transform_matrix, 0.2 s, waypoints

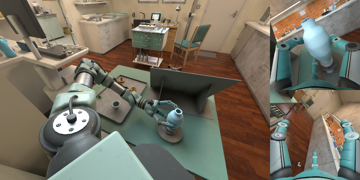R 295 -500 235, 90 43 -7, 42 -83 37, 142, tips 0 -82 147, 71 41 147, -71 41 147. L 402 157 113, 32 -95 0, -94 -32 9, 74, tips 0 53 146, 35 -20 146, -36 -22 146. Base. Head 50 42. Camera 77 63 547, 48 57 -67, 77 -64 0
right matrix: -0.099 0.422 0.901 0.295 0.364 -0.827 0.428 -0.500 0.926 0.370 -0.071 0.235; gripper: 0.142; thumb: 0.000 -0.082 0.147; index: 0.071 0.041 0.147; middle: -0.071 0.041 0.147
left matrix: 0.087 -0.942 0.323 0.402 0.029 -0.321 -0.946 0.157 0.996 0.092 -0.001 0.113; gripper: 0.074; thumb: 0.000 0.053 0.146; index: 0.035 -0.020 0.146; middle: -0.036 -0.022 0.146
base: 0.000 0.000 0.000
head: 0.872 0.734

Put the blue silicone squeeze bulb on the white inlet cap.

right matrix: -0.100 0.422 0.901 0.295 0.364 -0.827 0.428 -0.500 0.926 0.371 -0.071 0.235
left matrix: 0.088 -0.942 0.323 0.402 0.029 -0.321 -0.946 0.157 0.996 0.093 0.000 0.114; gripper: 0.082; thumb: 0.000 0.057 0.146; index: 0.042 -0.023 0.146; middle: -0.043 -0.025 0.146
base: 0.000 0.001 0.000
head: 0.870 0.734
